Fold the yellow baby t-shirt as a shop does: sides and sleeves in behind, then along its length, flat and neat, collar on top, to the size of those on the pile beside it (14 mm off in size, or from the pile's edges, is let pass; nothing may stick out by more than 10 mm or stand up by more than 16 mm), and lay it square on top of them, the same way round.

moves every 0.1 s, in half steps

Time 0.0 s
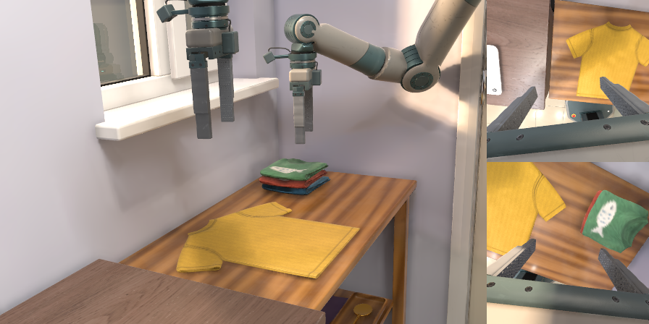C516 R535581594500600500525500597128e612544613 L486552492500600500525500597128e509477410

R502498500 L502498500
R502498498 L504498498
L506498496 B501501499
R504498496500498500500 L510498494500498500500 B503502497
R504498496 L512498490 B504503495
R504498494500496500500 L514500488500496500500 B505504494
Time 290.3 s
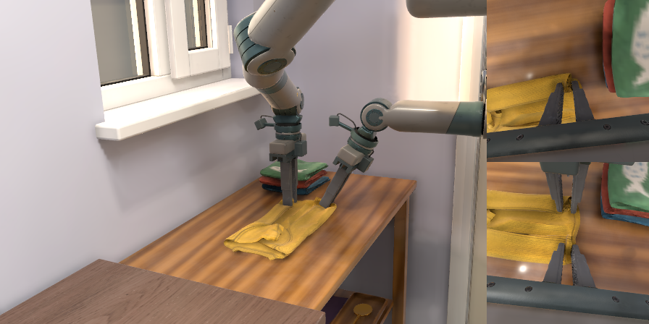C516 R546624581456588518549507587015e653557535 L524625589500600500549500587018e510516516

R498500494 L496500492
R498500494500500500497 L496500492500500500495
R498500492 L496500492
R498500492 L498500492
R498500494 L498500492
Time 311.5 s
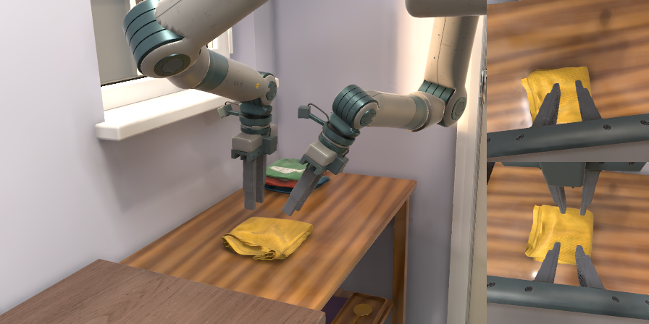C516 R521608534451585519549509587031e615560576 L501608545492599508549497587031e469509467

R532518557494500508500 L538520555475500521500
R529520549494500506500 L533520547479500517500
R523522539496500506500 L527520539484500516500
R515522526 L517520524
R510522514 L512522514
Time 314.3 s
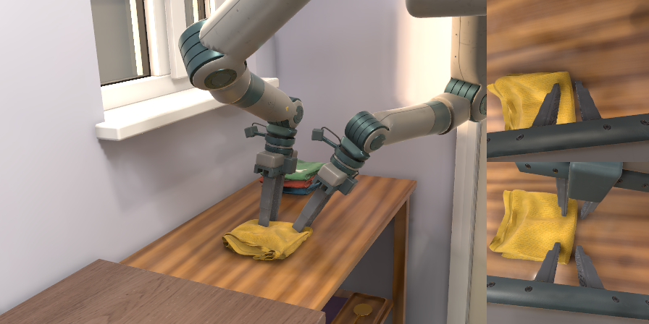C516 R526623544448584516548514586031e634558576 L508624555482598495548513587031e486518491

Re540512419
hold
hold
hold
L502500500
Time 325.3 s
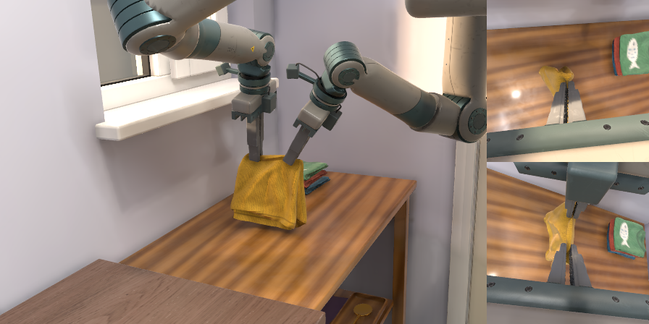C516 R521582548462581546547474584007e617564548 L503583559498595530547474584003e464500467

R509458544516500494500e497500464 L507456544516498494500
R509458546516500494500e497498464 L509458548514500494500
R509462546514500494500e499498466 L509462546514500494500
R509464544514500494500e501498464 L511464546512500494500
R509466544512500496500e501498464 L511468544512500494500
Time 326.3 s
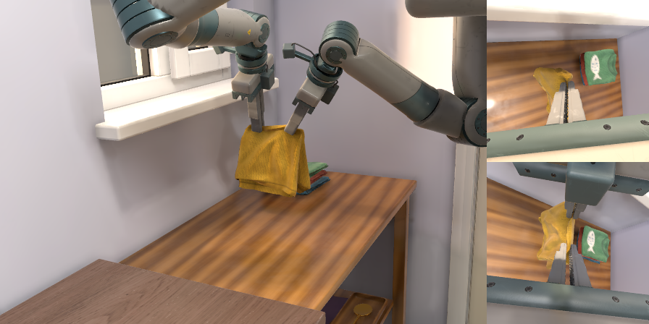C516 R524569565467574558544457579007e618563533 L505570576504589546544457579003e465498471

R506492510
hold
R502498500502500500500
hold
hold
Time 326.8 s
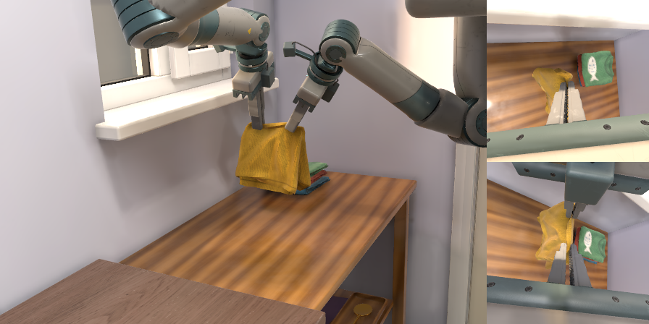C516 R524568566468574559544456578007e619563533 L506569577505588547544456579003e465498471

hold
hold
hold
hold
hold
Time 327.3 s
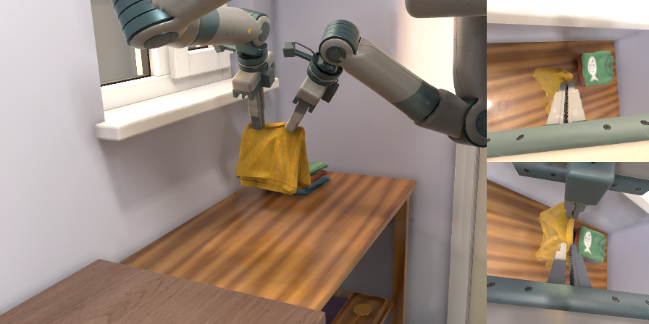C516 R524568566468573560544456578007e618563533 L506569577505588547544456579003e465498471

hold
hold
hold
hold
hold
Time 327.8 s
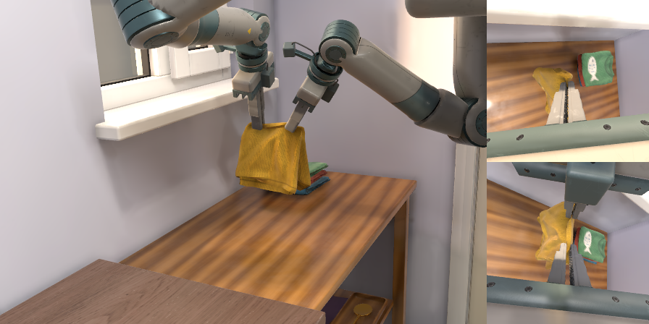C516 R524568566468573560544456578007e618563533 L506569577504588547544456579003e465498471

hold
hold
hold
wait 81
B500498500
B500489500
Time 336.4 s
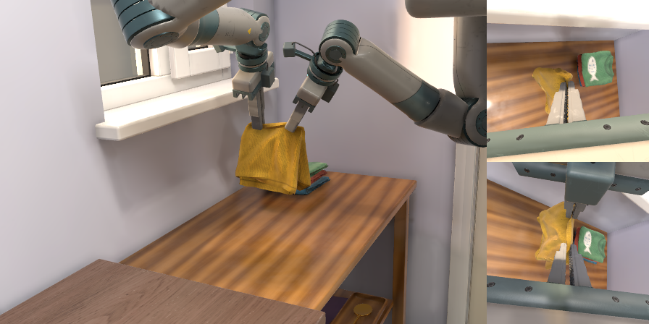C516 R524568567468573560544456578007e619563533 L506569577505588547544456579003e465498471

B500474500
B500461500
B500458500
B500467500
B500484500
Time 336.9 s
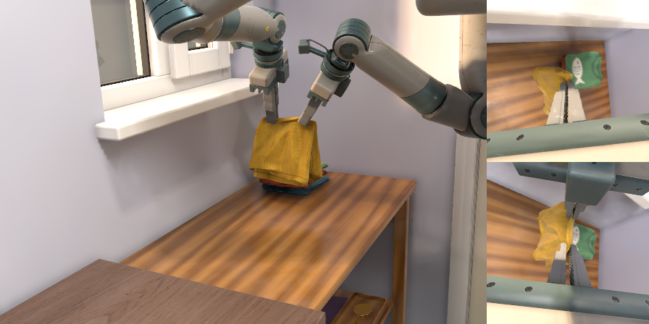C516 R534569584467574559544457579007e627563547 L516570595504589546544457579003e473498486

hold
hold
hold
hold
hold
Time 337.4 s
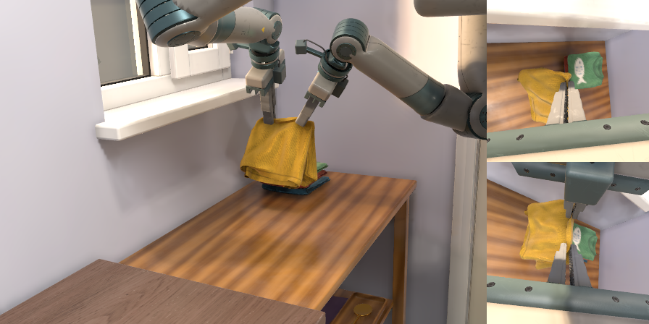C516 R532568580468573560544455578007e627563547 L513569591505588547543456578003e473498485

R508500508498500502495
R504498500
R500498494500500500500
hold
hold
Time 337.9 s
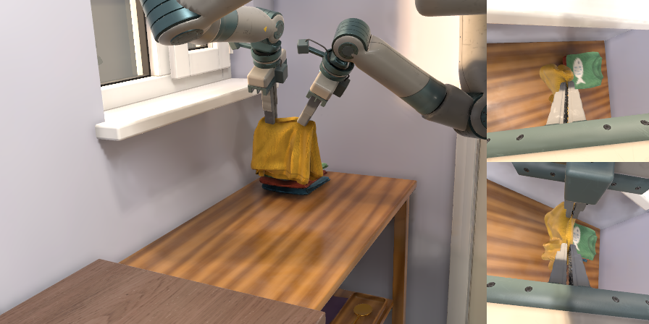C516 R533568581467574559544456578005e627563548 L514569592505588547544456579003e473498486

R502498500
hold
hold
hold
hold
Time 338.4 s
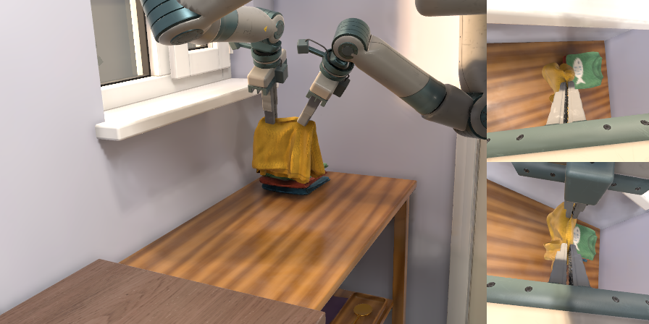C516 R533568581467574559544456578005e627563548 L514569592504588547544456579003e473498486

hold
hold
hold
hold
hold
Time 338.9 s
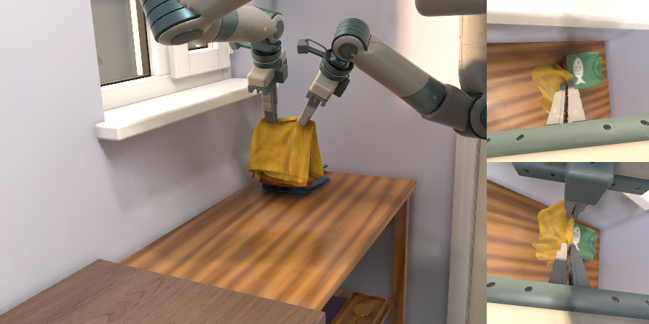C516 R533568581467574559544456578005e627563548 L514569592504588547544456579003e473498486

hold
hold
hold
hold
hold
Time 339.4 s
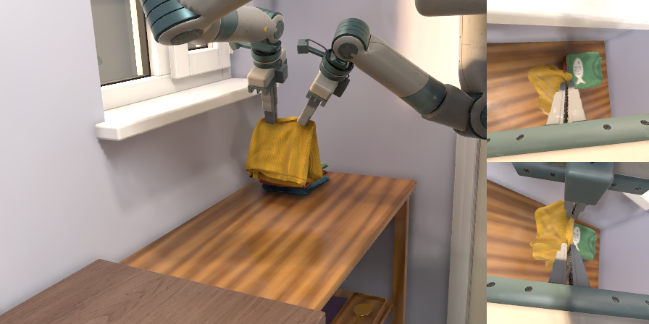C516 R533568581467574559544456578005e627563548 L514569592504588547544456579003e473498486

hold
hold
hold
hold
hold
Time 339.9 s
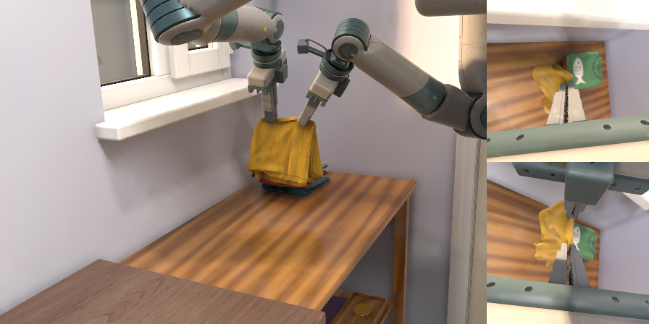C516 R533568581467574559544456578005e627563548 L514569592504588547544456579003e473498486

hold
hold
hold
hold
hold
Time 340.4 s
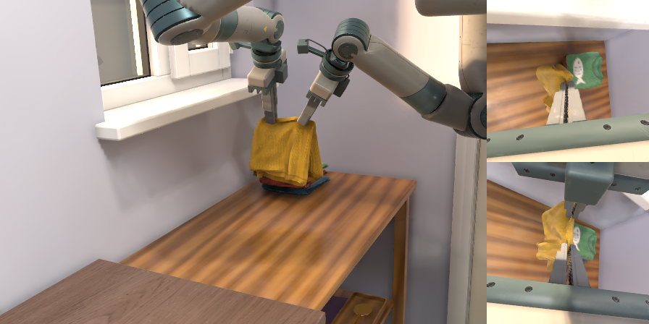C516 R533568581467574559544456578005e627563548 L514569592504588547544456579003e473498486

hold
hold
hold
hold
hold
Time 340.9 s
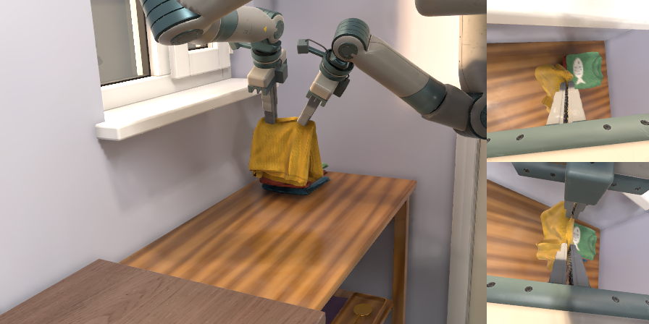C516 R533568581467574559544456578005e627563548 L514569592504588547544456579003e473498486

hold
hold
hold
hold
hold
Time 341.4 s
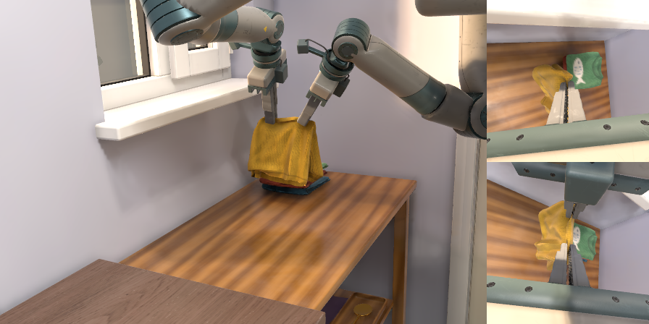C516 R533568581467574559544456578005e627563548 L514569592504588547544456579003e473498486

hold
hold
hold
hold
hold
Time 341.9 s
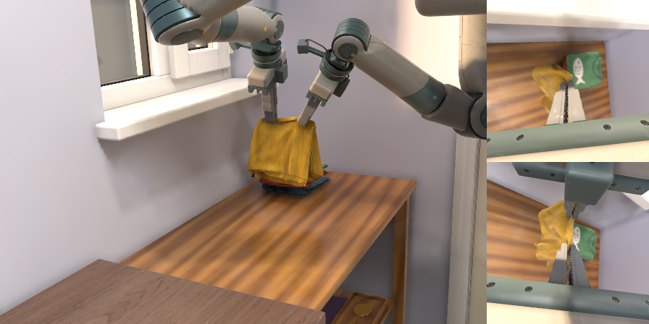C516 R533568581467574559544456578005e627563548 L514569592504588547544456579003e473498486

hold
hold
hold
hold
hold
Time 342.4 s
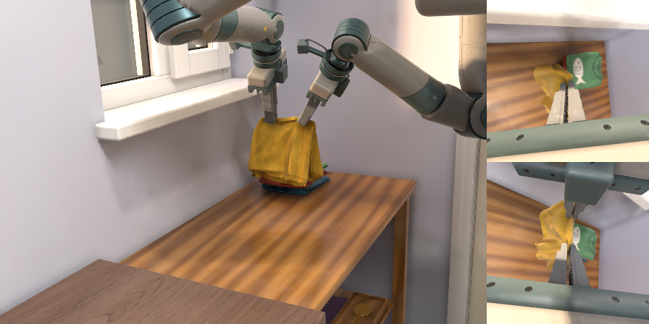C516 R533568581467574559544456578005e627563548 L514569592504588547544456579003e473498486

hold
hold
hold
hold
hold
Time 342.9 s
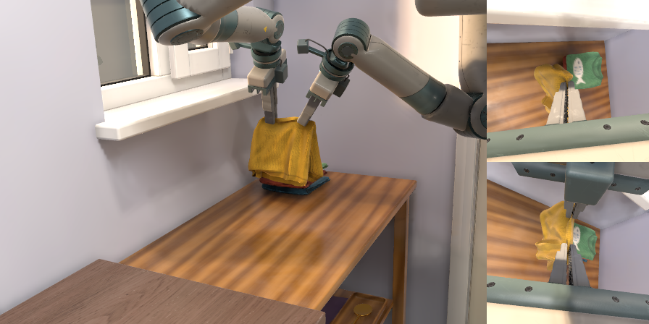C516 R533568581467574559544456578005e627563548 L514569592504588547544456579003e473498486

hold
R504496506502500500500e498500494 L504496504502500500500
R504494512504500498500e500498488 L504494510
R505494518e500498484 L505492518504500498500
R505492522506500498500e500496484 L505492522506500498500
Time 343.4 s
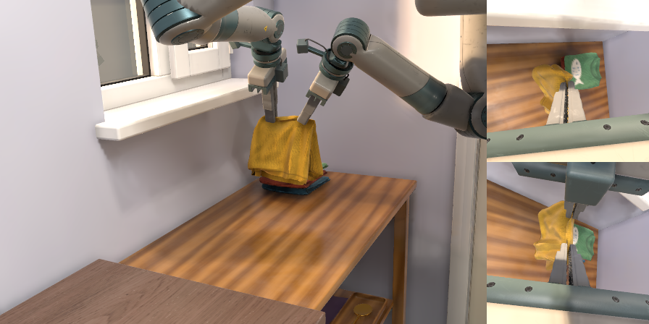C516 R533568583468573560544455578005e627563546 L514569594505588548543455578003e473498487

R507492526508500498500e500498486 L505492526508500496500
R507490530510500496500e500498486 L507492528508500496500
R509490532510500496500e501498482 L507490532510498496500
R509488534510500496500e500498492 L509488534510498496500
R511488538510500496500 L509488538510498496500
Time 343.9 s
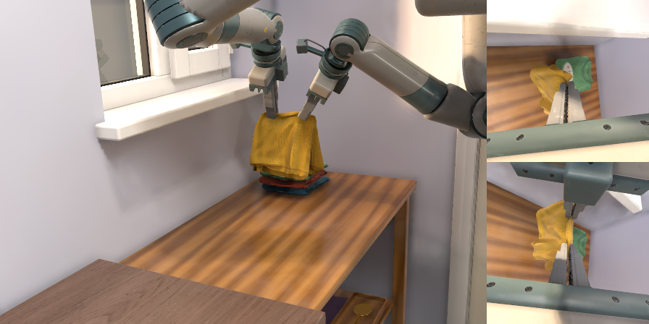C516 R534566590470570565542449575005e628562543 L515567600507585553542449576003e475500489

R513488542510500496500 L511488542510500496500
R513490546512500496500 L513490544512500496500
R515490546512498494500 L513490546512500496500
R515492548512498494500 L515492548512498496500
R517492548512498494500 L517492550512498494500
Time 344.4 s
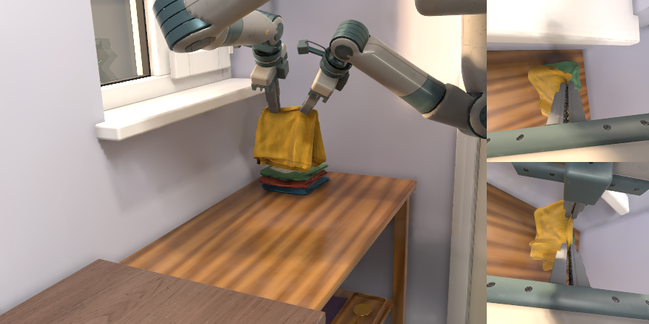C516 R537564599471566570540442571005e629563548 L518566610509580559540443572003e477502493

R517494552512500494500 L518496555514498494500
R518496555514500494500 L520496557514500494500
R520498557514500494500 L520498561514500494500
R522498561516500494500e523502553 L524498563516498494500
R524498563516498494500 L526498567516498494500
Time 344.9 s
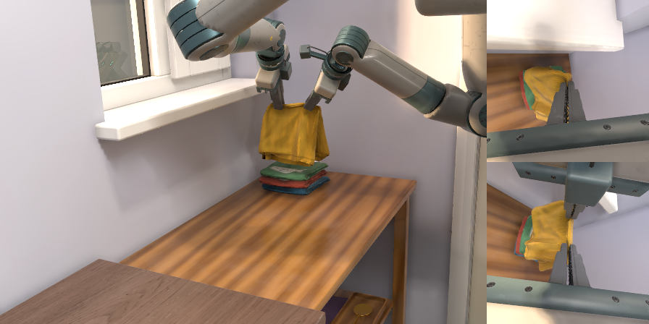C516 R540564611474560576537434565005e633564556 L522566623512574566537434566003e482506499

R524498563516498494500 L528498569516498494500
R526498563514498494500 L528498569516498494500
R526500563514498492500 L530498569516498494500
R524500561514498492500 L528498567514498494500
R524500559512500494500 L528498565514498494500
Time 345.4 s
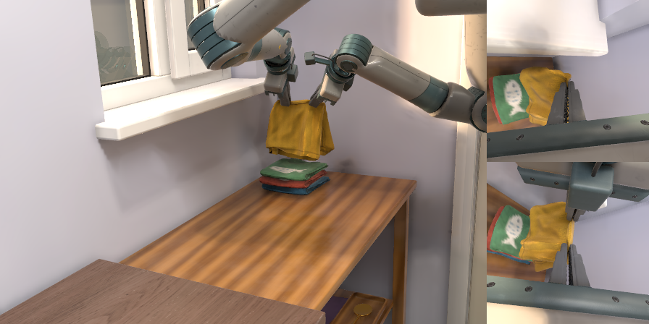C516 R545564624475554580533427559005e639563567 L527566636514567573533427560003e490512507

R523498553512500494500 L524498561512498494500
R521498549510500496500e521494545 L522500555510498494500
R517500544508500496500 L521500551510498496500
R515502540508500496500 L519500545508500496500
R511504536506500496500 L515502540508500498500
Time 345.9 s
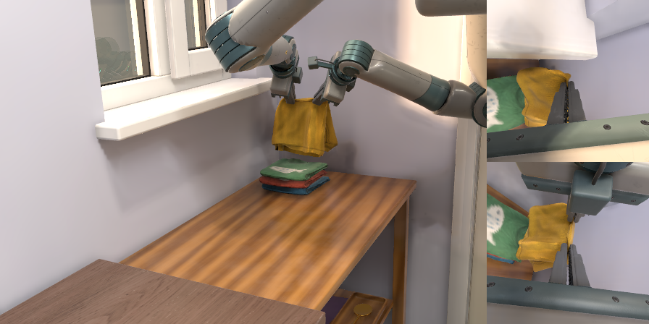C516 R549565635477549584531422554005e644562575 L532566649516561578530422555003e497514514

R511504532506500496500 L515502538506500498500
R511506528506500496500 L513506534506500498500
R511508526 L513508532506500498500
R509510524504500498500 L511510528
R507510522504500498500 L511510526504498498500
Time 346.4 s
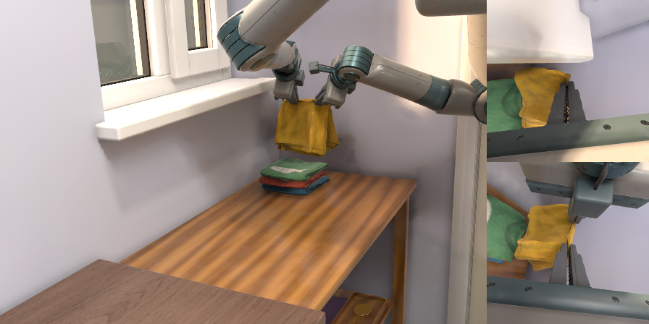C516 R551567642478547586529419551005e647561579 L534568656517558580529420552003e503514520

R505510520 L509510524504498498500
R506508516 L507510520
R504508512 L507508518
R504506510502500500500 L506508514
R504506508 L506504512502500500500
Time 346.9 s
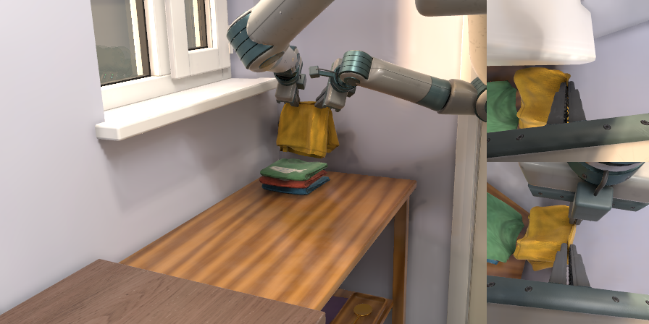C516 R551569645478546586529419551005e648560581 L536571661517556581528419551003e507514525

R504504506 L504504508
R502502504502500498500 L502502504
hold
hold
hold
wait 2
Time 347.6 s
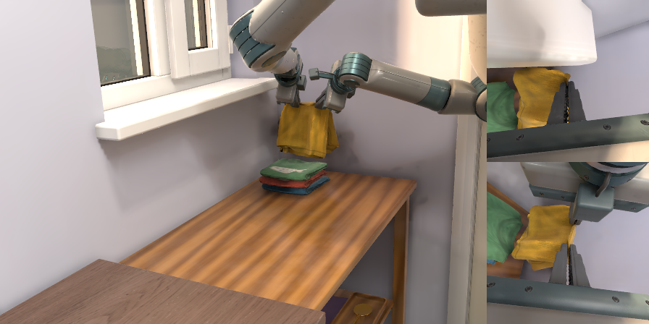C516 R551570647478545587528418550005e648560582 L536571662517556581528418551003e508514526

R502496496
R502496492 L500496494
hold
hold
hold
hold
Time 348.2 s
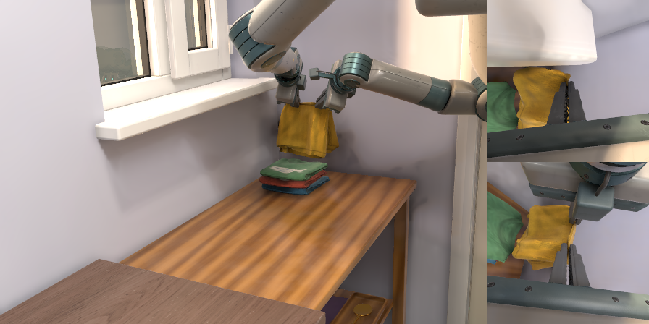C516 R552570646478545587528418550005e648560582 L536571662518556581528418551003e508514526

hold
hold
hold
hold
hold
hold
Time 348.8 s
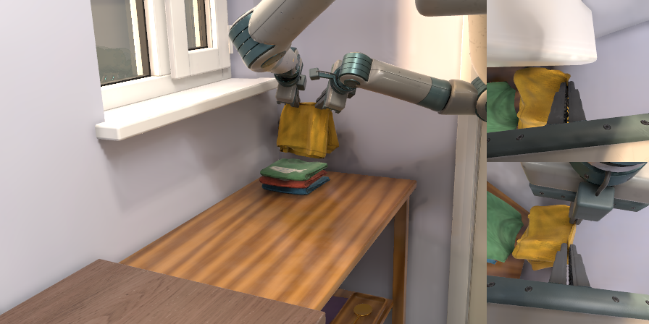C516 R552570646478545587528418550005e648560582 L536571662518556581528418551003e508514526

hold
hold
R500500496 L500500498
R500502496 L500504496
R500506496 L500506496
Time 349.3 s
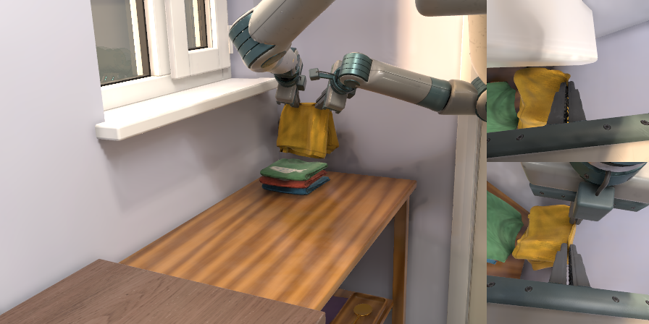C516 R552570646478545587528418550005e648560581 L536572662517556581528418551003e508514526

R500508496 L502508496
R500510494 L500510496
R500510494 L500510494
R500512492 L498512494
R500512492 L498512492
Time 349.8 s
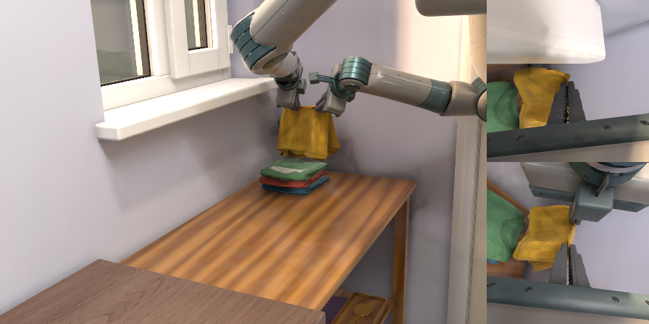C516 R551573646478545587528418550005e649560581 L536574661517556581528418551003e509515525

R498512492 L498510492
R498510490 L498508490
R496508488 L496508488
R496508484 L494508484
R493506480 L491506480
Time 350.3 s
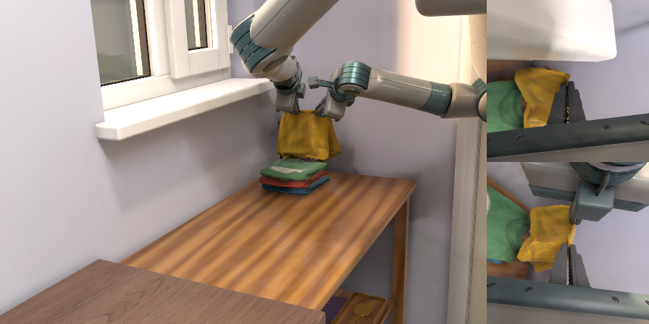C516 R551576644478545587528418550005e648560579 L535577660517556581528418551003e509516524

R491506476 L487506474
R489504474e488502494 L485506470
R487504472e488504492 L485506468
R487506470 L485506466
R487508470 L485508466
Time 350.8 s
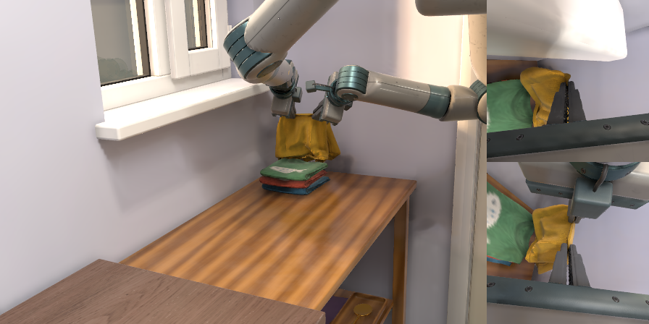C516 R548577640478545587528418550005e646561577 L532578655517556581528418551003e505518519

R487510470 L485510468
R487512472 L485512468
R487514472 L485514470
R489516474 L485516470
R489518474 L485518470
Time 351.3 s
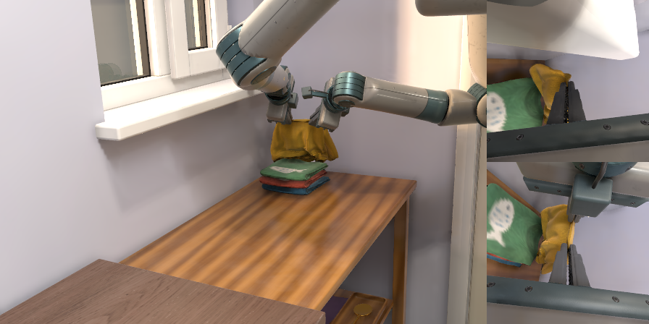C516 R545580634479545587528418550005e644562572 L528582648517556581528418550003e502521513

R491518476 L487518470
R493514480 L491514476
L496506486
hold
R502498498500498500500
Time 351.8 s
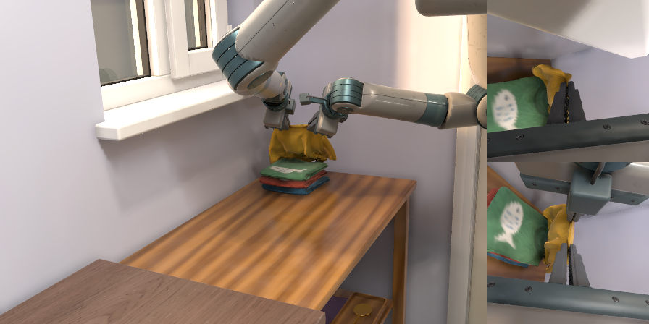C516 R544583631478545587528418550005e643562570 L526584644517556581528418550003e501522510

R502498498
hold
hold
R496504490 L494504488
R493512482 L491512478
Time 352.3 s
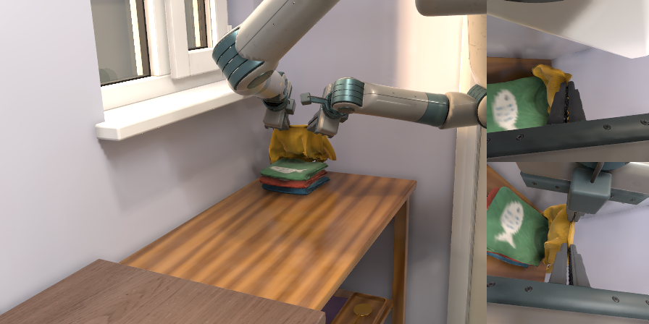C516 R544583631478545586528418550005e643562570 L526585644517556581528418551003e500522509

R489520474 L485520470
R487522472 L485522468
R487522472 L485522468
R487522472 L485522468
R487524472498500502500 L487522470500500500500
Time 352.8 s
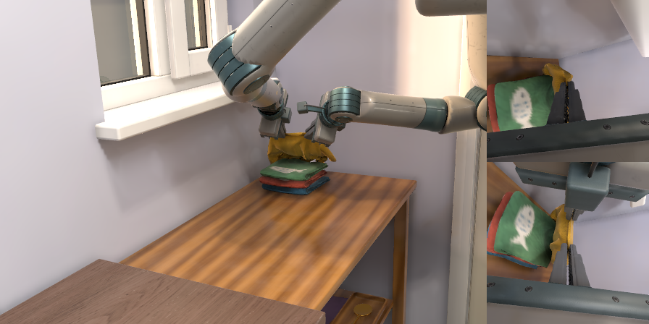C516 R541588627478545586528418550005e641563566 L523589639517556581528418551003e498524504

R487524474 L487522470498500500500
R489522476 L487524470
R489522476 L487522472
R491520476498500500500 L489520474
R491520478 L489518476498500502500
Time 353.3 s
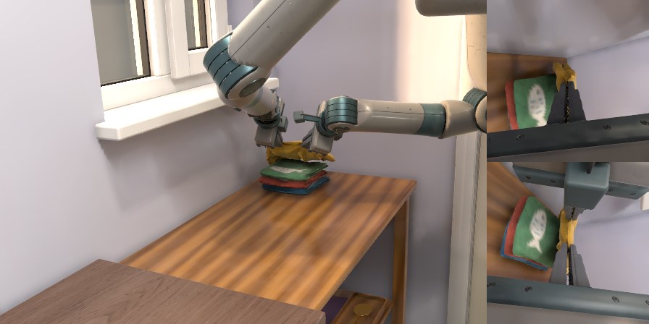C516 R538593622478546586529419551005e639563563 L520594633517557580528419551003e497524500

R491518480e488502496 L491518476
R491518480498500502500e488502498 L491518478
R493516482 L493518480
R493516482 L493516482
R494514484 L492512484498500500500
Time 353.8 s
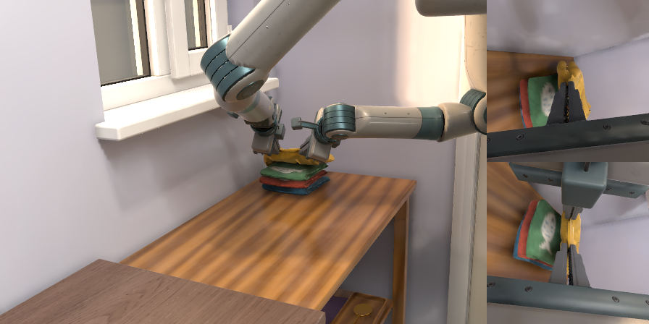C516 R536597618477547585530420552005e637564562 L518599629517558580529420552003e496525498

R494512484498500500500 L492512484
R494512486 L494510484498500502500
R494510488 L494510486
R494510488498500502500 L496508488498500502500
R496508490 L496508488
